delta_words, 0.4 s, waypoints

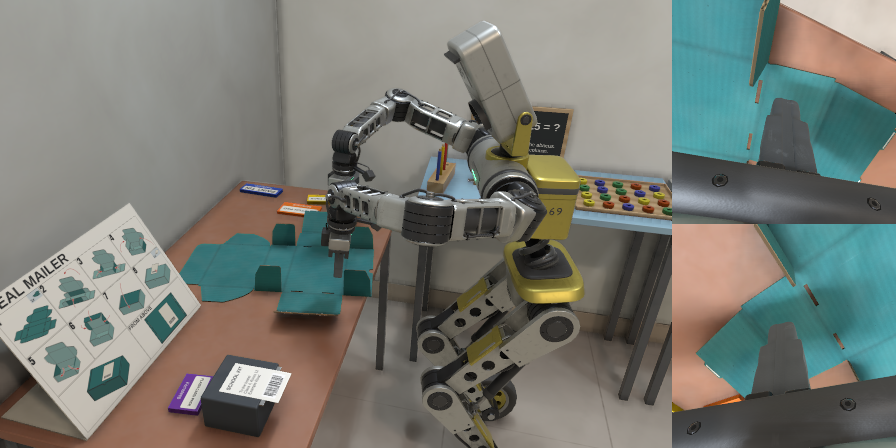R 23 697 1398, -1 100 -2, -43 -2 -90, 0. L 6 720 1112, -6 100 0, -8 0 -100, 0. Base. Camera 1565, 0 47 88, 100 0 0

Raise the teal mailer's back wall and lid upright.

R left 46 up 1 near 3 tipnear 1 cw 17 tipleft 1 open 84 L left 29 down 4 away 13 tipleft 3 B500500500
